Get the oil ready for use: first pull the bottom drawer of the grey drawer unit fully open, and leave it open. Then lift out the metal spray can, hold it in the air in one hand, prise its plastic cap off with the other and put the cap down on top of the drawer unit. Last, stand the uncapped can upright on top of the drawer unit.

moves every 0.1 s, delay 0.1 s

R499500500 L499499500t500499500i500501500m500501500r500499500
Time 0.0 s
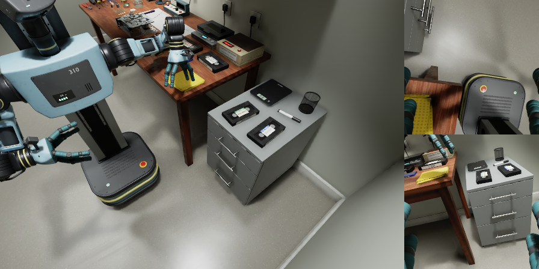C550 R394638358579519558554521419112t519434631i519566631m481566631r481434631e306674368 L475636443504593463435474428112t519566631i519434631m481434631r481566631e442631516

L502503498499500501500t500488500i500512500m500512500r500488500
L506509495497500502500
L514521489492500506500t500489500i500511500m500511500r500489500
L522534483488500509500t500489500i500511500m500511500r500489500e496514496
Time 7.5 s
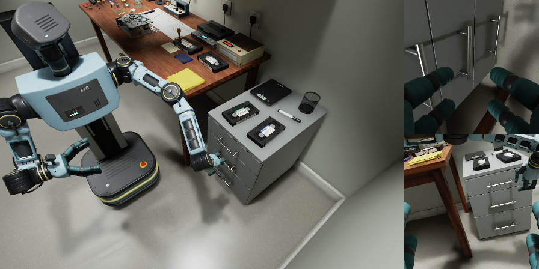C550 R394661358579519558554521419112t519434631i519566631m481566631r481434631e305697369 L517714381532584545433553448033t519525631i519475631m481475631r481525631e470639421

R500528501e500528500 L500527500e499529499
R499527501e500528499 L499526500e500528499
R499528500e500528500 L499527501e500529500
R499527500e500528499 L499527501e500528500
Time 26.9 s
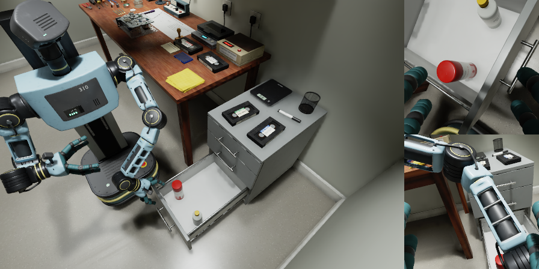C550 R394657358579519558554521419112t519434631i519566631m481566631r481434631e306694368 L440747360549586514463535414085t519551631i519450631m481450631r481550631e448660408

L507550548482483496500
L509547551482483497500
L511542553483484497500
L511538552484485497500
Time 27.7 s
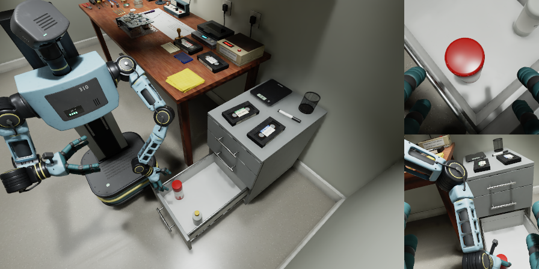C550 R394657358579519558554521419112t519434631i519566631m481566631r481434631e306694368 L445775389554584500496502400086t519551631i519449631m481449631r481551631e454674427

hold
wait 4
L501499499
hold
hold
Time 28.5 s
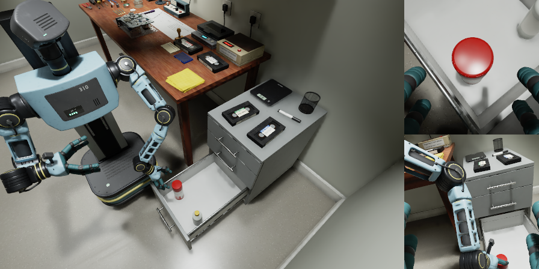C550 R394657358579519558554521419112t519434631i519566631m481566631r481434631e306694368 L446776392554584499498500400086t519551631i519449631m481449631r481551631e454675428

hold
hold
L506506500t500495500i500505500m500505500r500495500
L513513499
L523525499i500506501m500506501r500494501
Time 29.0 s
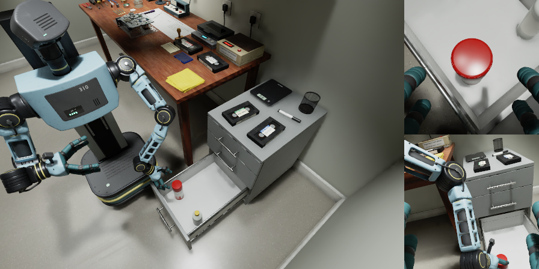C550 R394657358579519558554521419112t519434631i519566631m481566631r481434631e306694368 L446777391554584499498500400085t519550631i519449631m481450631r481550631e454675428

L529533499t500483499i500526498m500526498r500474498
L527536500t500499500i500501500m500501500r500499500
L520533499
L512525500i500489500
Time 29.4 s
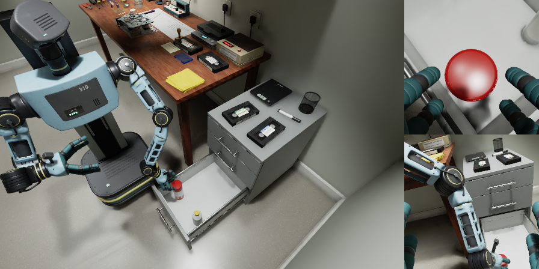C550 R394657358579519558554521419112t519434631i519566631m481566631r481434631e306694368 L454786391554584500499501400056t519538631i519465631m481466631r481535631e450678428

L507517500
hold
hold
L500501500
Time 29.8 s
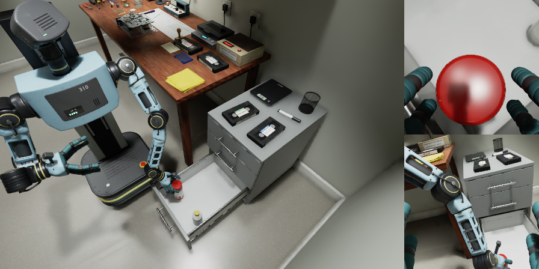C550 R394657358579519558554521419112t519434631i519566631m481566631r481434631e306694368 L458793391554584500498501400074t519545631i519455631m481455631r481545631e444682428

Lt500493500i500506500m500506500r500494500
Lt500487500i500512500m500512500r500488500
Lr500488500
Lt500488500i500512500m500512500r500488500
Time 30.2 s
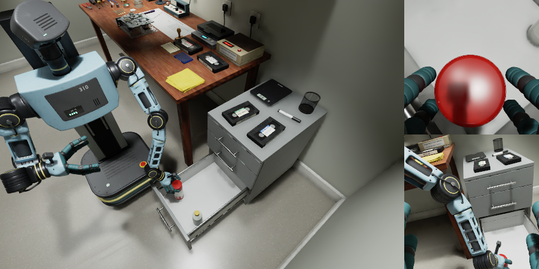C550 R394657358579519558554521419112t519434631i519566631m481566631r481434631e306694368 L458794391554584499498500400060t519537631i519461631m481461631r481539631e444682428

Lt500494499i500510499m500509499r500491499
Lt500478495i500534491m500532491r500470491
Lt500464486i500553475m500550476r500452476
Lt499460483i500558468m500555469r500448470
Lt499461483r500449471
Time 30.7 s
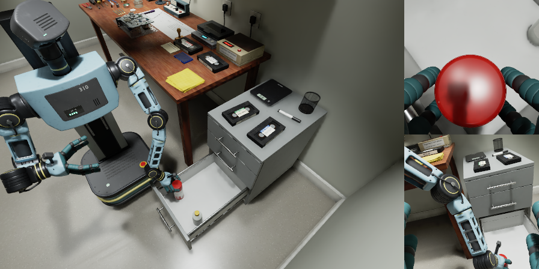C550 R394657358579519558554521419112t519434631i519566631m481566631r481434631e306694368 L458794391554584499498500400053t519534631i519464631m481466631r481531631e444682428

hold
hold
R502502499t500512500i500488500m500488500r500512500 L499493499
R505506497499501499500 L496484496500501499500
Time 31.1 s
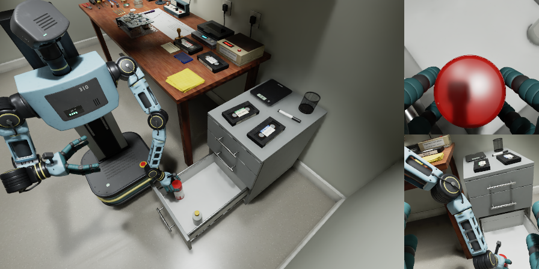C550 R394657358579519558554521419112t519434631i519566631m481566631r481434631e306694368 L458794391553585500498500400053t519533630i519464631m481467631r481530630e444682428

R511513493498501498500t500511500i500489500m500489500r500511500 L492468491500503499500
R516519490497502498500t500508501i500485502m500485502r500515502 L488453487500505499500
R522526485496503498500t500501500i500498500m500498500r500502500 L485441484500506500500
R526531483496504497500t500513501i500480501m500480501r500520501 L484434482500506500500
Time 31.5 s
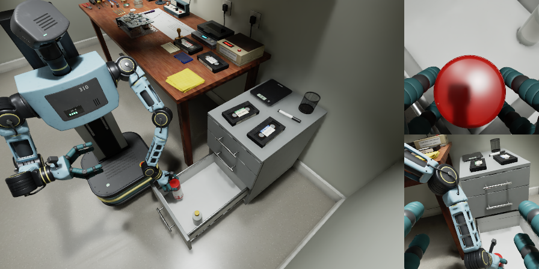C550 R398662356580518557554518418086t519448632i519550632m481550632r481450632e307694368 L455783388554584498495500400053t519533630i519464631m481467631r481530630e450678428

R529535482495504497500t500498499i500503499m500503499r500497499 L483432481500507500500
R530536484495504497500t500511500i500484499m500484499r500516499 L483431481500507500500
R531536486495504497500t500493499i500510498m500510498r500490498 L484432483500507500500
R532535488496504497500 L487431484500507500500
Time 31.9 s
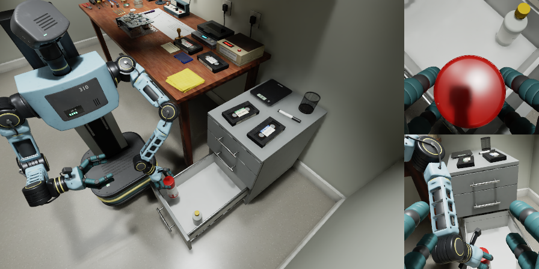C550 R407673350583518553551513415072t519454632i519542632m481542632r481458632e311695369 L450762382553584493487500401052t519533630i519464631m481466631r481530630e461667427

R533535491496504497500 L491431486500507500500
R534534493496504497500 L494430488501507500500
R535534496496504498500 L499430491501508500500
R536533498497504498500 L504429492501508500500
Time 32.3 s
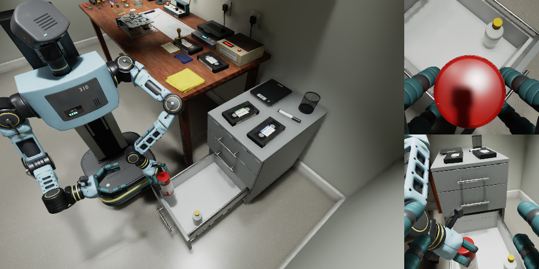C550 R418684347586516549549507413089t519447631i519552631m481552631r481448631e316696370 L447739377552585489479500402052t519533630i519464631m481467631r481530630e467657427

R537533501497504498500i500501500m500501500r500499500 L510430493500510500500
R537532504497503498500 L515431492500511500500e519459517
R538532507498503498500 L521434490500513500500e518457521
R538531509498503498500 L525436487500514500500
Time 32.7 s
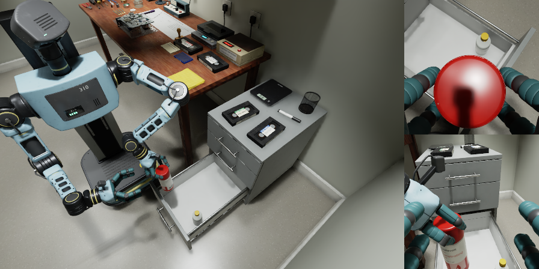C550 R430695347587515546546504411090t519447631i519553631m481553631r481447631e323696371 L450717374550585483468500405052t519533630i519464631m481466631r481530630e474644431

R539532510498503498500 L529438484501516500500
R539531512498503498500 L532440481501517500500
R536528511 L534444478500518500500
R531524510499502499500 L534448477500518500500
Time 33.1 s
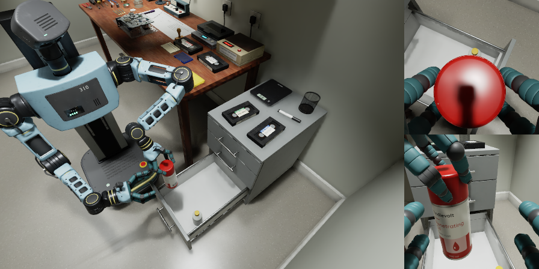C550 R443706351589514544544501410090t519447631i519553631m481553631r481447631e332695373 L460698369546586476452501412052t519533630i519464631m481466631r481530630e479631440

R523518508499502499500 L528458481500515500500
R516512505 L520469486500511500500
R508506503 L511482493
L505491496499503500500
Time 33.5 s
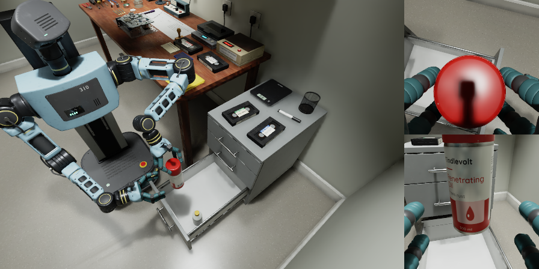C550 R451712353590513542543500409090t519447631i519553631m481553631r481447631e339694374 L469685363540586469438500421052t519533630i519464631m481466631r481530630e480625447

hold
hold
hold
hold
hold
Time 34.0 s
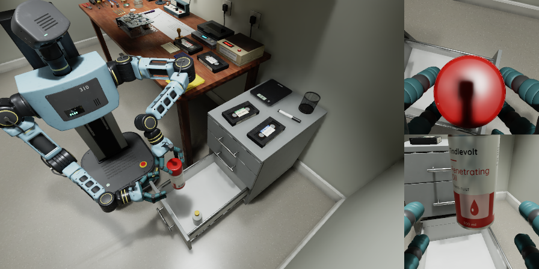C550 R452712353590513542542500409090t519447631i519553631m481553631r481447631e340693374 L470684362540586467437500422052t519533630i519464631m481466631r481530630e480625448

hold
L498499501
R498498500
hold
L498498501
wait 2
L499498500
Re498499495
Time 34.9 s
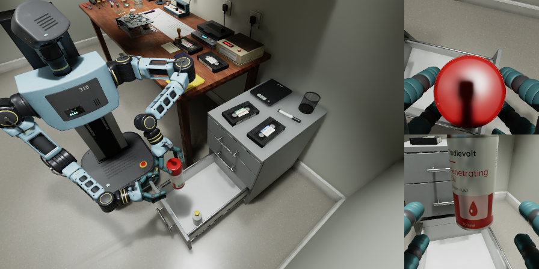C550 R451712353590513542542500409090t519447631i519553631m481553631r481447631e340693374 L469684362540586467437500422052t519533630i519464631m481466631r481530630e480625448

R500499500e491498484
Re484497472
Re481495465
Re481492462
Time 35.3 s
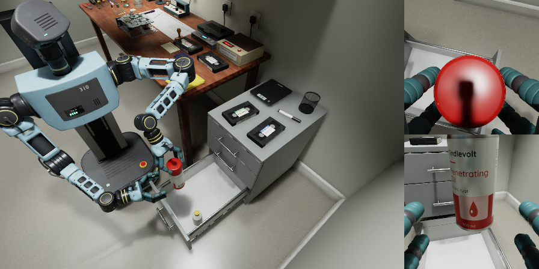C550 R452712353590513542542500409090t519447631i519553631m481553631r481447631e337693370 L469684362540586467437500422052t519533630i519464631m481466631r481530630e480625448

R501501502t500503500i500495501m500495501r500505501e488491468
R508502504t500516500i500475500m500475500r500525500e501492481
R520503509499500499500t500506501i500490501m500490501r500510501e518493495
R534504514t500520499i500470497m500470497r500530497e535491505
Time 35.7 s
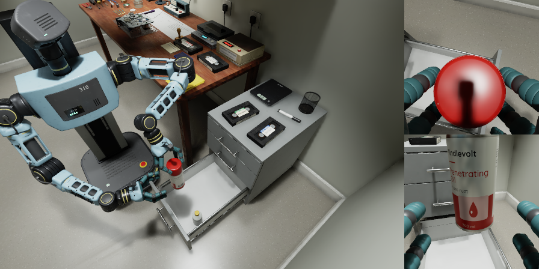C550 R452712354590513542542500409081t519451631i519548632m481548632r481452632e333691359 L469684362540586467437500422052t519533630i519464631m481466631r481530630e480625448

R542505518498500498500t500493499i500511499m500511499r500489499e545488510 Lt499463485i500557467r500451472
R543505518t500492499e546485510
R535504516e539484507
R524503512
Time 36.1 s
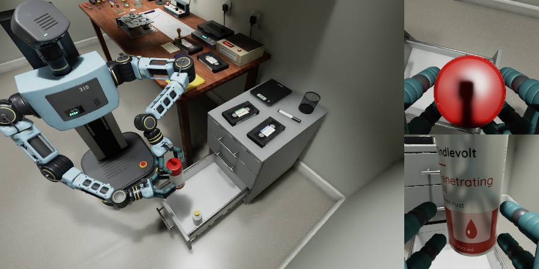C550 R464714358590512542542498409068t519456631i519540632m481540632r481460632e345687362 L469684362540586468437500422052t519533630i519464631m481467631r481530630e480625448

R514501507
R506500504
hold
hold
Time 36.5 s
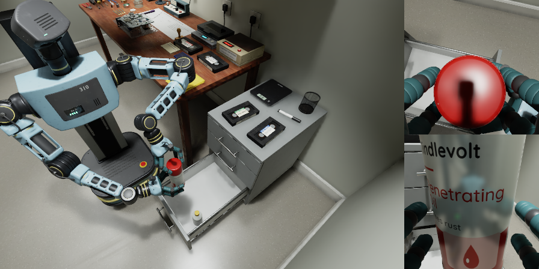C550 R471715361590512541542497409083t519450631i519549631m481549631r481451631e353684363 L469684362540586467437500422052t519533630i519464631m481467631r481530630e480624448

Rt500511500i500489500m500489500r500511500
Rt500512500i500488500m500488500r500512500
Rt500512500i500488500m500488500r500512500
Rt500512500i500489500m500489500r500512500
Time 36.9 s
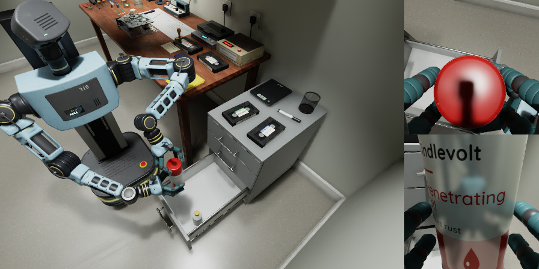C550 R471715362590512541542497409069t519458631i519543631m481543631r481457631e353684363 L469684362540586467437500422052t519533630i519464631m481467631r481530630e480624448

Rt500502500i500496500m500496500r500504500
Rt500516497i500474495m500473495r500526495
Rt500530491i500453482m500452482r500546482
Rt500539485i500443470m500442470r500557470
hold
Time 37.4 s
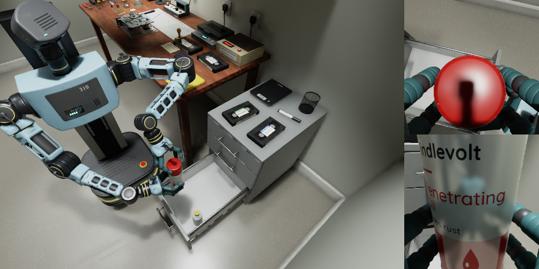C550 R471715362590513541542497409056t519465631i519537631m481537631r481464631e353684363 L469684362539586467437500422052t519533630i519464631m481467631r481530630e480624448

Rr500555471
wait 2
L499497501500501498500
L499496501499501498500
L498494501497500496500
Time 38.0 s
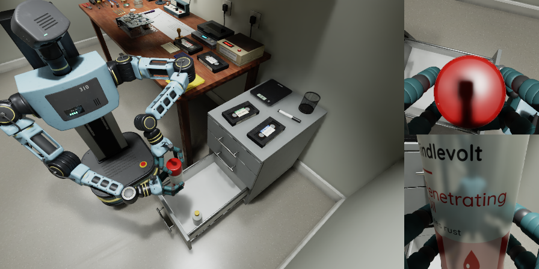C550 R471715362590513541542497409055t519466630i519536631m481537631r481464631e353684363 L469684362540586468437500422052t519533630i519464631m481467631r481530630e480624448

L498491502496500495500
L497485502
L497480502
L498474501501500500500
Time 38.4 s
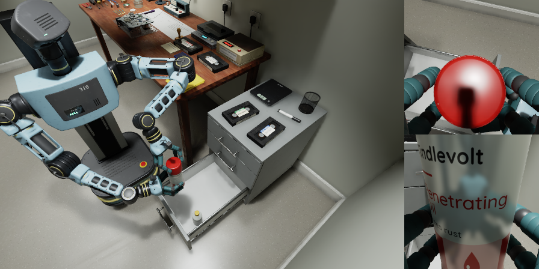C550 R471715362590513541542497409054t519466630i519536631m481537631r481464631e353684363 L469682363543583465437500422052t519533630i519464631m481467631r481530630e480624449

L499470500503500503500
L500472500503500504500
L499479500503500504500e499489501
L499487500
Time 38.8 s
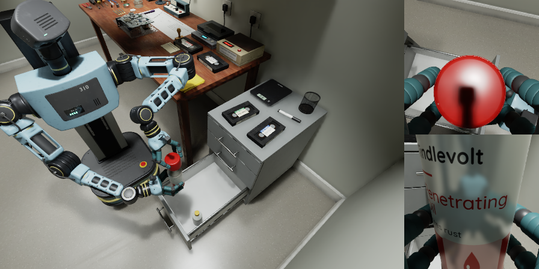C550 R471715362590512541542497409054t519466630i519536631m481537631r481464631e353684363 L469673363541584466437500422052t519533630i519464631m481467631r481530630e480621450

hold
hold
hold
hold
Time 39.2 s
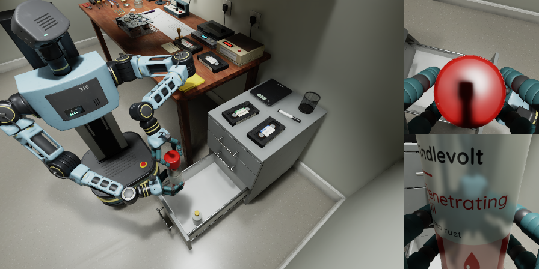C550 R471715362590512541542497409054t519466630i519536631m481537631r481464631e353684363 L469670363540586467437500422052t519533630i519464631m481467631r481530630e480619450

L506498504500501500500
L515497510500503500500
L530495520500505500500
L543494530501507500500
L553496538501507500500
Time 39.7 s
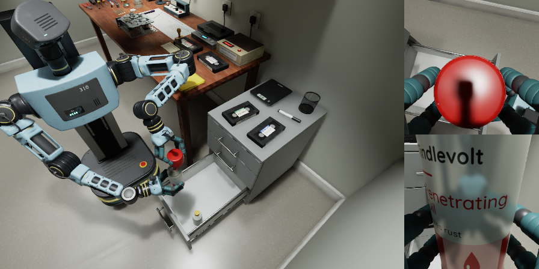C550 R471715362590512541542497409054t519466630i519536631m481537631r481464631e353684363 L473670365539586466435500424052t519533630i519464631m481467631r481530630e480620455

L558500542501507500500
L559504545500506500500
L558507547500506500500
L557508549500506499500
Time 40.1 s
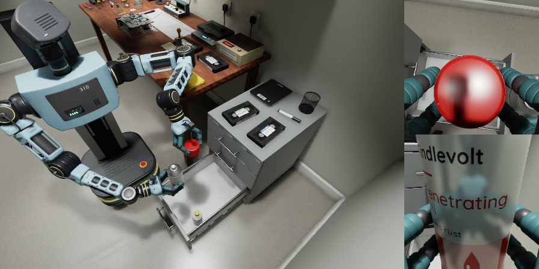C550 R471715362590512541542497409054t519466630i519536631m481537631r481464631e353684363 L491669378535586464429500430052t519533630i519464631m481467631r481530630e479624474

L557509549501506499500
L557509549501505499500
L558509548501505500500
L558509548501505500500
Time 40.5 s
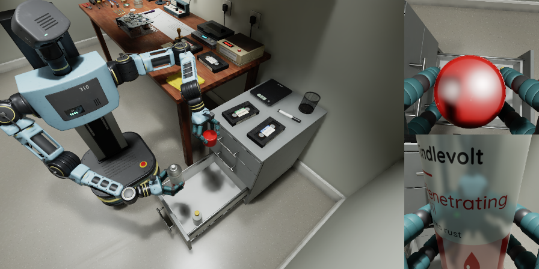C550 R471715362590512541542497409054t519466630i519536631m481537631r481464631e353684363 L510673394533587462424500435052t519533630i519464631m481467631r481530630e473628489

L558509549501506500500
L557508549500506499500
L556509548500506499500
L554512546500505499500
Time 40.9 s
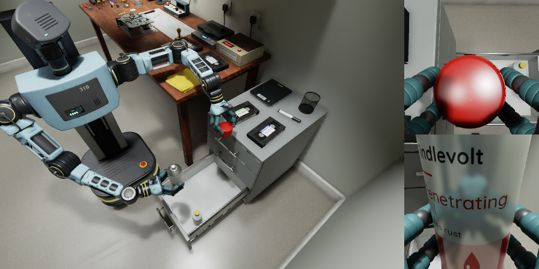C550 R471715362590512541542497409054t519466630i519536631m481537631r481464631e353684363 L529676410529587460420499440052t519533630i519464631m481467631r481530630e470629495

L548518541501504499500
L535529530501503499500
L521538518
L509537508
